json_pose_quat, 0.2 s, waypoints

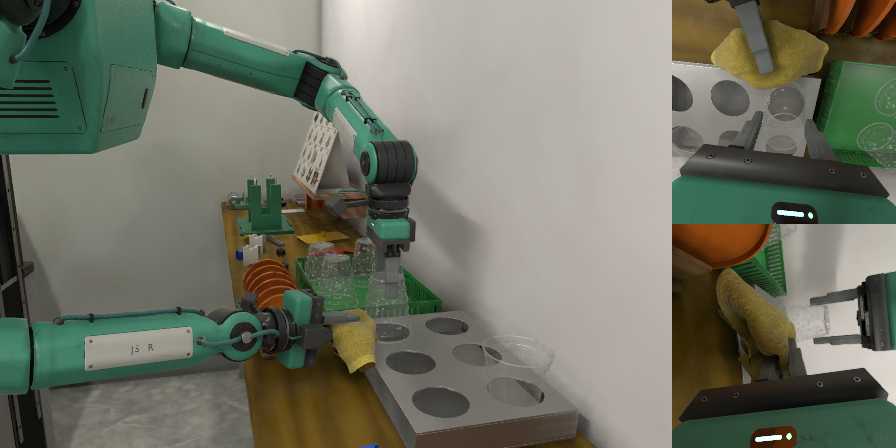R 459 -7 86, 87 45 -17, 15 8 99, 12. L 526 35 137, 1 0 -100, -5 100 0, 59. Base. Camera 347 -817 452, 11 97 -23, 99 -11 0
{"right": {"position": [0.459, -0.007, 0.086], "rotation": [0.336, 0.395, 0.655, 0.549], "gripper": 0.012}, "left": {"position": [0.526, 0.035, 0.137], "rotation": [0.003, -0.023, 1.000, -0.002], "gripper": 0.059}, "base": [0.000, 0.000, 0.000]}

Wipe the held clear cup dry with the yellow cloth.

{"right": {"position": [0.472, -0.010, 0.086], "rotation": [0.334, 0.396, 0.655, 0.550], "gripper": 0.008}, "left": {"position": [0.527, 0.036, 0.137], "rotation": [0.002, 0.400, 0.916, -0.001], "gripper": 0.056}}
